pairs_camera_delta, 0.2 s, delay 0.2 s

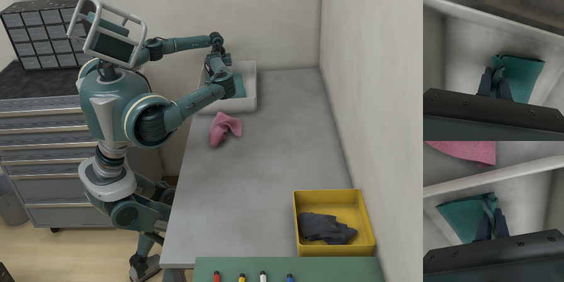R 49 -189 1849, 18 75 64, -98 9 16, 10. L 58 -320 2026, 18 74 65, 98 -9 -17, 10. Base. Camera 1769, -12 -80 -58

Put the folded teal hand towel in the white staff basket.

R: position x=+0 y=+0 z=+0 rotation rx=+0.4 ry=+0.2 rz=+0.5 grip=+31 | L: position x=+0 y=+1 z=+0 rotation rx=+0.0 ry=-0.1 rz=+0.2 grip=+30 | base forward=+0 left=+0 turn_left=+0.0
